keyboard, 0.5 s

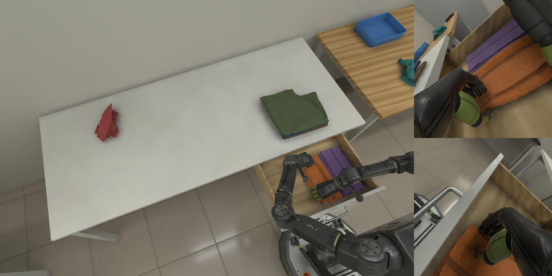R 584 1362 296, 9 100 1, -92 8 -38, 35, tips 15 22 124, 21 72 125, 4 71 125, -12 72 121, -28 74 109. L 516 1361 462, 9 99 4, -92 10 -38, 35, tips 15 -22 124, 21 -72 125, 4 -72 125, -12 -72 121, -28 -74 110. Base. Camera 2066, -2 90 43, 100 2 0

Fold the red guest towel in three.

R> a38 r15 s16 k1 j3 x1 L> a36 r17 s15 k1 e1 j3
